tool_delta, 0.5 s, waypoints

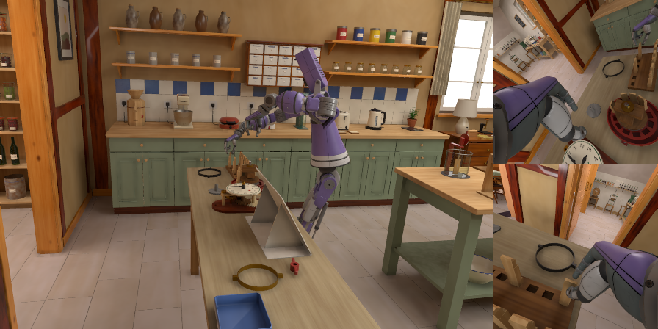R -90 657 2598, 3 94 -35, -97 -6 -23, 10, tips 15 29 124, 15 64 126, 6 44 74, -10 40 66. L 52 406 2049, 0 100 0, 91 0 -41, 21, tips 15 -22 124, 15 -72 125, 6 -43 74, -10 -40 66. Base. Camera 779, 1 27 96, 100 -5 0

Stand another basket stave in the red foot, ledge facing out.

R498497499500499500501t500500499i500501500m500500500r500501499 L500500500500500500501t500500500i500500500m500500500r500500499 B499501500
